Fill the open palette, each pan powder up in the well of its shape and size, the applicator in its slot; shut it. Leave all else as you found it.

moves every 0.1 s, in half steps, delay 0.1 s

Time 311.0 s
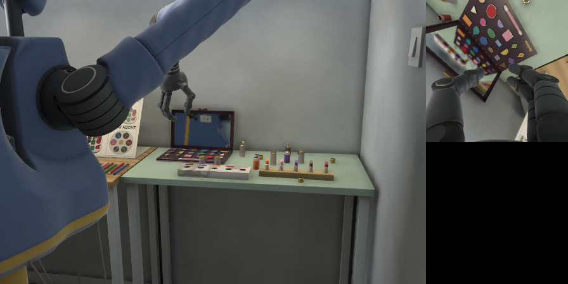C514 R462569663510592537422530445043t500465676i515531678m485531677e523454555

R508498533513468482500t500500501i500502501m500502501e503506502
R507498535511468481500t500498501e502506504
R508500537512468479500e501508505
R508500540513470478500i500501500m500501500
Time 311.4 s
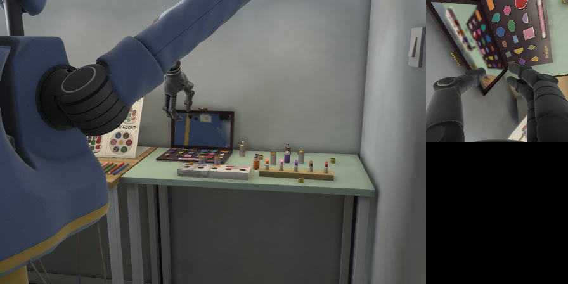C514 R464570671512587548443546432044t500465677i515532678m485532678e522454556

R510498541512470477500
R510498538511472478500
R508498537510476480500
R506500532509480482500
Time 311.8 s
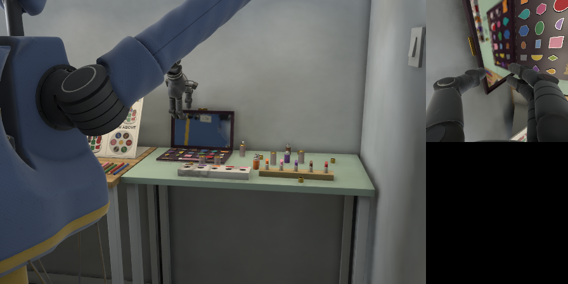C514 R466570680515581557467558426045t500465677i515533678m485533678e522455559

R503502525507484485500e500506507
R503504518504488489500
R502504513505492491500
R499504506
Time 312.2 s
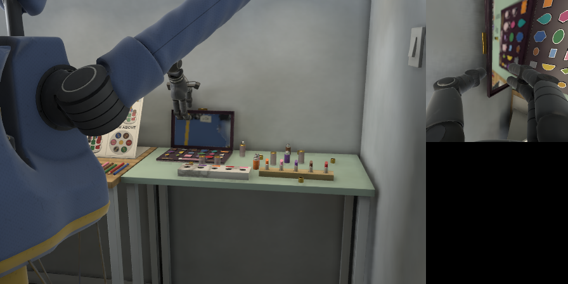C514 R468571685516577562480564426045t500465677i515533678m485533678e521456560

R499502502501498498500
hold
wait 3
R496498500
hold
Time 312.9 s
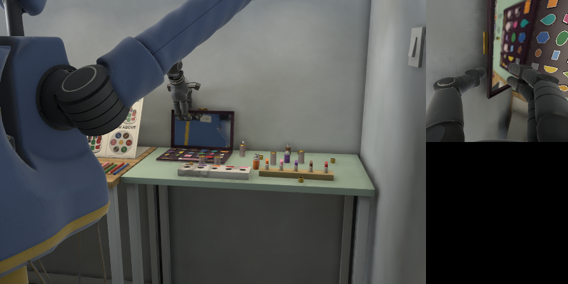C514 R468571685516577562481564426045t500465677i515533678m485533678e521456561

hold
hold
R497500501
R499504502
R499506502
